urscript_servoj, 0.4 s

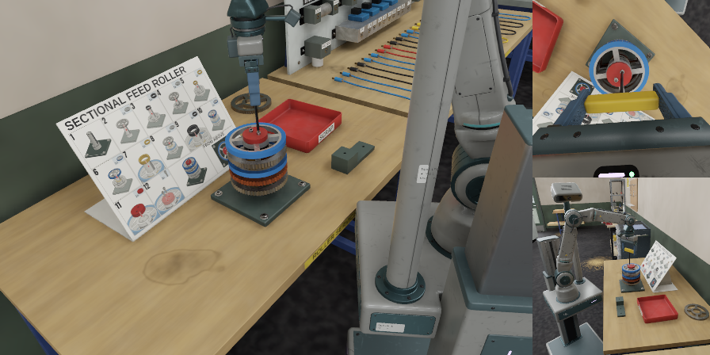R joints -77 12 -7 90 2 77 150, 210 443 288, 0 0 -100, -99 -16 0, 89. Torso joints 459. Base. Camera -630 281 682, 79 15 -59, 13 -99 -7
servoj([-1.3416, 0.2179, -0.1187, 1.5784, 0.0302, 1.3498, 2.6253])
rq_move(48)
set_torso([0.459])
set_base([0.000, 0.000, 0.0000])

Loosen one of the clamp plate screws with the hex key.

servoj([-1.3394, 0.2193, -0.1149, 1.5989, 0.0293, 1.3280, 2.6102])
rq_move(71)
set_base([0.000, 0.000, -0.0004])
